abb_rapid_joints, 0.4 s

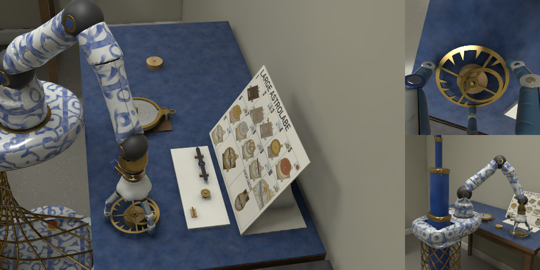R joints 35 41 -15 112 19 29 -64, 351 -314 28, 0 -1 -100, 100 1 0, 132, tips 0 -74 147, 64 36 147, -64 37 147. Torso joints 531. Base. Camera 265 -1357 1266, 18 72 -67, 98 -19 6
MoveAbsJ [34.6,40.6,-15.1,112.3,19.5,29.5,-63.7], vmax, fine, tool0;
g_MoveTo 131.9;
Set_thumb [0.0,-74.5,147.5];
Set_index [63.7,36.1,147.0];
Set_middle [-64.4,36.8,147.3];
Set_torso [530.9];
Set_base [0.0,0.0,0.0];

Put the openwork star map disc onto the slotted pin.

MoveAbsJ [34.6,38.4,-15.6,112.4,18.9,31.5,-63.6], vmax, fine, tool0;
g_MoveTo 117.3;
Set_thumb [0.0,-70.7,148.6];
Set_index [56.6,32.8,149.5];
Set_middle [-57.2,33.4,149.2];
